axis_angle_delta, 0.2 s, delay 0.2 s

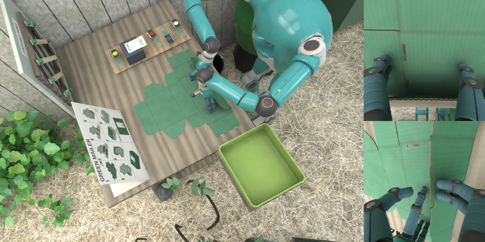R 510 -27 56, 36 0 -93, -93 -2 -36, 40, tips 0 -28 130, 12 29 131, -12 29 131. L 532 83 17, 2 0 -100, -3 -100 0, 126, tips 0 75 146, 12 -74 147, -12 -74 147. Base. Camera 817 658 1254, -9 -39 -92, -89 45 -11

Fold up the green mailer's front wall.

right position: -0.9 0.0 0.4; rotation: 0.01 1.00 0.02 1.9; gripper: 3.9; thumb: 0.0 0.0 0.0; index: 0.0 -0.2 0.1; middle: 0.0 -0.2 0.1
left position: -0.3 0.1 -1.1; rotation: 0.09 0.97 -0.24 0.9; gripper: 11.6; thumb: 0.0 -1.1 0.4; index: 0.0 0.8 0.2; middle: 0.0 1.2 0.4
base: 0.0 0.0 0.0
